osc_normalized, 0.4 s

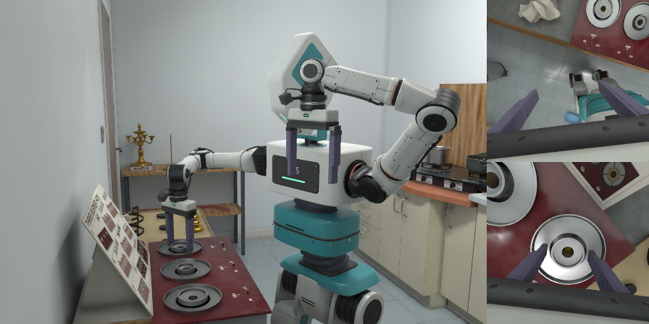R 370 -335 87, 0 0 -100, 21 -98 0, 86. L 286 200 415, 0 1 -100, 0 -100 -1, 128. Base. Camera 1086 923 638, -61 -77 -18, -78 62 -1

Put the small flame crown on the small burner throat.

[-0.024, -0.031, 0.170, 0.000, 0.000, 0.000, -0.22, 0.000, 0.000, 0.000, 0.000, 0.000, 0.000, -1.00, 0.000, 0.000, 0.000]
